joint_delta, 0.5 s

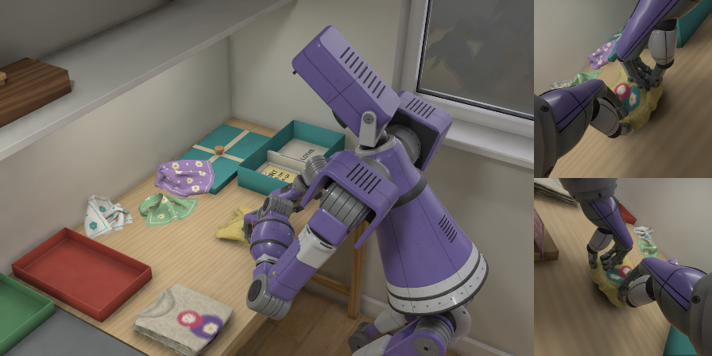R joints 41 43 -44 129 23 -66 30, 412 -89 35, 6 4 -100, 86 50 8, 0, tips 15 52 121, 21 63 125, 4 53 123, -12 55 121. L joints 50 26 -56 120 10 -78 42, 427 3 21, 4 -1 -100, -92 38 -4, 14, tips 15 -33 124, 21 -62 125, 4 -62 125, -13 -57 122. Torso joints 423. Base. Camera -424 1304 1281, 44 -70 -55, -85 -53 0

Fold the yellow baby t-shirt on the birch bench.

R501500500500500500500500t503522487i499481493m500496498r500500500 L499500499496502499499486t499491499i500504500m500508500r500510500 B500500500
